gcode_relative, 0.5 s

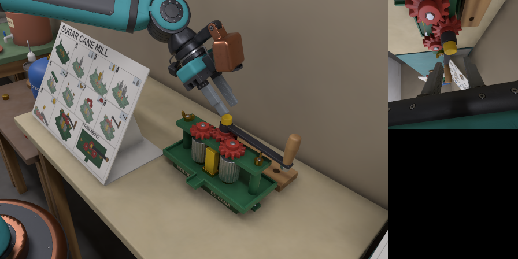R 625 -416 213, 27 -65 -71, 93 38 0, 38. Base. Camera 172 -875 591, 51 64 -57, 80 -60 4

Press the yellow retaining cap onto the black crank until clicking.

G91 G1 X-2.4 Y6.9 Z45.3 A26.6 B10.0 C2.6 S69.9
